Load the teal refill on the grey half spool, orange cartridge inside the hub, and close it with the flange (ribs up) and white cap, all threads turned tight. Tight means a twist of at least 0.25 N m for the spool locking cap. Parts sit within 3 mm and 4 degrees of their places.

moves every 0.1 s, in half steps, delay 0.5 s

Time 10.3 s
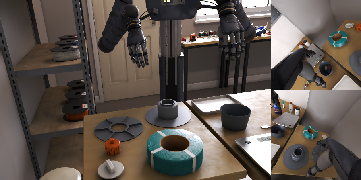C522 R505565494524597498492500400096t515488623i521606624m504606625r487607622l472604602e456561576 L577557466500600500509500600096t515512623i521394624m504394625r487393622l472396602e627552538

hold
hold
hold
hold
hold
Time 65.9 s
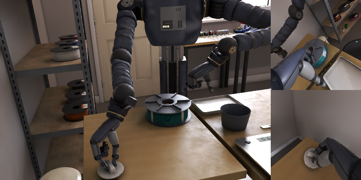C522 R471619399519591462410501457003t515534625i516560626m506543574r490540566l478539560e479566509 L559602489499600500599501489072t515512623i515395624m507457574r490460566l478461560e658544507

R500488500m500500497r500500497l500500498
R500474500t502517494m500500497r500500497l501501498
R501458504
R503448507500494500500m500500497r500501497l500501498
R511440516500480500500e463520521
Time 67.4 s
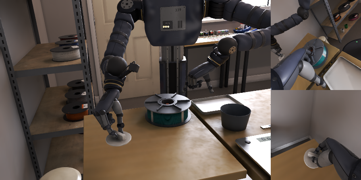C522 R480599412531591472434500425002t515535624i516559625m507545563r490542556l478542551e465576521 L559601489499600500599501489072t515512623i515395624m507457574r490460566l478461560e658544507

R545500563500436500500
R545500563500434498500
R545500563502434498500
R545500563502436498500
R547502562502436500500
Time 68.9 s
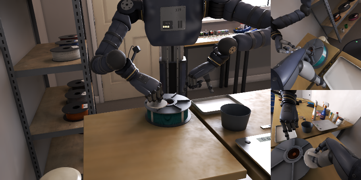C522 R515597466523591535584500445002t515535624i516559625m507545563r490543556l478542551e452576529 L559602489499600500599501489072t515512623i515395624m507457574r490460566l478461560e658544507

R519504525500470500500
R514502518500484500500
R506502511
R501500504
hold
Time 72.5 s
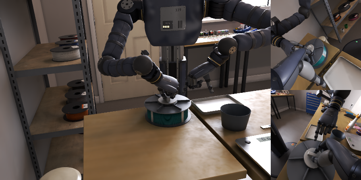C522 R527603484498591542600500505002t515535624i516559625m507545563r490543556l478542551e462576523 L559602489499600500599501489072t515512623i515395624m507457574r490460566l478461560e658544507

R500502508463500497500t500489500i499511500m500499505r500498504l501498502 L498512500
R500500508459500498500t500481500i500518500m500499504l500499503 L498510500
R500500508459500500500t500479500i500517500m500499507r500498507l501498506 L500510500
R499500506463500499500t500483499m500500506r500500504l500499504 L502514500i501499500
R499500504477500498500t500494500m500500506r500500504l500500502
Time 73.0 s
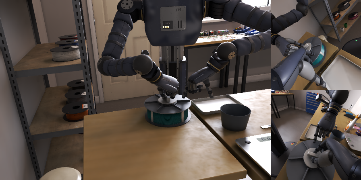C522 R527603483498592538600500505006t515533624i516561626m507545563r490543556l478542551e461577524 L560607489500600500599500489072t515512623i515395624m507457574r490460566l478461560e658547508

Rt499500500l500500502
Rr500500502
Rt500502500m500500501l501499502
Rr500499501l501500501
Rr500499501
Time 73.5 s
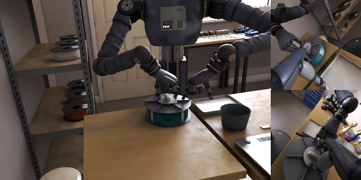C522 R527603484499600503600500505038t516510624i515582626m507543570r490541562l478539557e453580533 L559609489498600500599502489072t515512623i515394624m507457574r490460566l478461560e658548508

R498500498
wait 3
R482496483500502500500
R468494470498506500500
R460496471500508500500 Li501501501
R460500483500510500500
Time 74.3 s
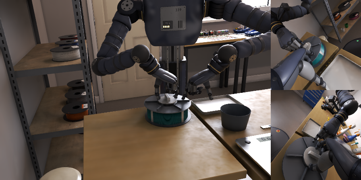C522 R527603484500600500600500505038t515510624i515583626m507544574r490540566l479539559e452580534 L560609489498600500599502489072t515512623i515394623m507457574r490460566l478461560e658548508

R462500495500510500500
R462502505500508500500
R466502515500508500500i499496500
R472502526500508500500i500494500
R484502534500508500500
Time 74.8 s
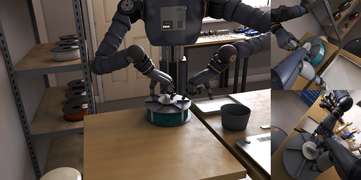C522 R520602480500600500600500501039t515510624i516585626m507544574r490540566l479539559e450579534 L560609489498600500599502489072t515512623i515394624m507457574r490460566l478461560e658548508

R495502538500508500500i501494500 Li501500500
R509502537502508500500i501495500
R521502533502508500500
R529502523500508500500
R535502512500508500500i501503500
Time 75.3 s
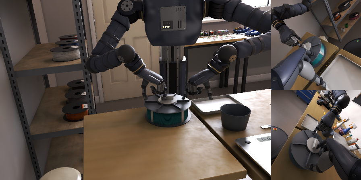C522 R512602483500600499600500493039t515510624i514585625m507544574r490540566l479539559e444578540 L559609489497600500599502489072t515512623i515395624m507457574r490460566l478461560e658548508

R536502499500508500500i502505500
R534502487500508500500i501506500
R526502477500508500500i500507500 Li501498500
R516500468500508500500i500507500
R501500465500508500500i499507500
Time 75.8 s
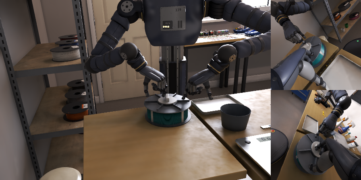C522 R516603491500600499599500484035t515510624i515577625m507544574r490540566l479539559e442580547 L559609489498600500599502489071t515512623i515396624m507457574r490460566l478461560e658548508

R490500467500510500500
R478502472500510500500i498503500
R470502479500508500500
R464502493500508500500i498499500 Li501501501
R465502507500510500500i498497500
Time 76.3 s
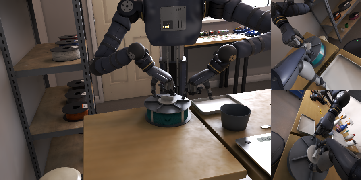C522 R523603486500600500597500477038t515511624i517582625m507544574r490540566l479539559e447582543 L560609489498600499599502489072t515512623i515393623m507457574r490460566l478461560e658548508

R469502518500510500500i499495500 Li501502501
R475502527500508500500i500493500
R486502533500508500500e487506537
R499502537500508500500i501492500
R511502537500508500500i502493500 Li501502501
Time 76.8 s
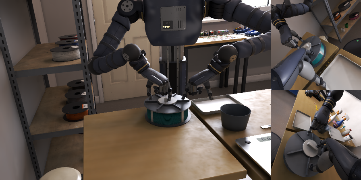C522 R517603482500600500595500470041t515510624i515589625m507544574r490540566l479539559e446581543 L560609489498600500599502489073t515512623i515393623m507457574r490460566l478461560e658548509

R523502534502508500500i503493500
R533502524502506500500 Li500502501
R540502515502506500500
R541502500502506500500i502503501
R538502486500506500500i502507501
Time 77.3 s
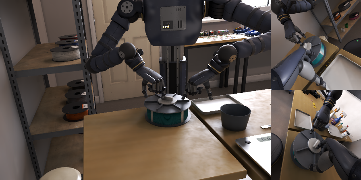C522 R513603489500600499592500461039t515510624i513585625m507544574r490540566l479539559e441581551 L559609489498600500599502489072t515512623i516394624m507457574r490460566l478461560e658548508

R528504474500508500500i501510501
R516504468500508500500i500512501
R503504465500508500500i499513501
R493502465500508500500i499512500
R491500473500506500500i498511500
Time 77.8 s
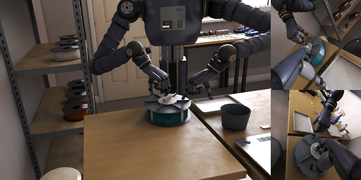C522 R521603493500600499589500454033t515510624i516573625m507544574r490540566l479539559e445585553 L559609489498600499599502489072t515512623i515395624m507457574r490460566l478461560e658548508

Ri498506499
hold
Ri498500499
Ri497498500 Li502502501
Ri497497500
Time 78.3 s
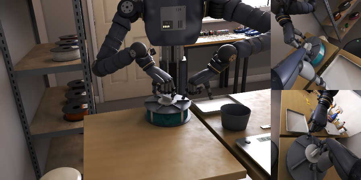C522 R523604486500600500586500449039t515511624i518586626m507544574r490540566l479539559e449586548 L559609489498600499599502489072t515512623i515394624m507457574r490460566l478461560e658548508

Ri497496500
Ri496495499
hold
Ri497495500
Ri499494500
Ri499494500 Li501503501
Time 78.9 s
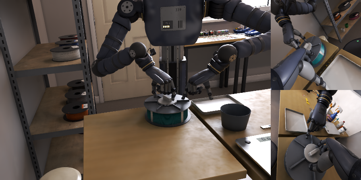C522 R523604486500600500586500448041t515510624i517588625m507544574r490540566l479539559e449586548 L559609489497600499599502489072t515512623i515394624m507457574r490460566l478461560e658548508

Ri500497500
R499500496t500508500i501499500
R503500495500498500500t500511500 L500514500
R507498495500494500500t500510500i500499500 L500516500
R509498496500494500500t500509500 L500518502i500504501
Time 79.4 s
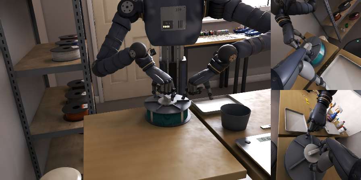C522 R523604485500600500586500448040t515510624i514586625m507544574r490540566l479539559e449586548 L559609489497600500599503489072t515512623i516394623m507457574r490460566l478461560e658548508

R509500496500494500500t500499500i500495501
R507502497500492498500t500504499i501488500m500500498r500500498l500500499 L500520500
R507502497500492498500t500502500i500492500m499500500r500500501l500500501 L502520500i501504502
R507502497500494500500i500488500r500500501l500500501
R506500497500496500500t500502500i500495500m500500501
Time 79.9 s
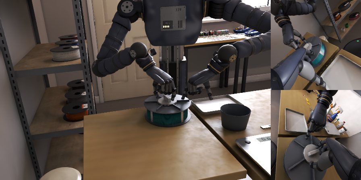C522 R523604485500600500587500450030t515520624i515585625m507544574r490540566l479539559e450585546 L559609489497600499599503489072t515512623i516394623m507457574r490460566l478461560e658548508

Ri500494500 L500518500i501505501
R500500498500508500500t500504499i500495499r500500499
R497500496502524500500t500510498i501489498m500500498r500500497l500500498 Li501505502
R498502498502538500500t500502500i500496499m500500501r500500499l500500499 Li501506502
R500502498500550500500t501505499i501494499m500500498r500500498l501500498 Li501507502
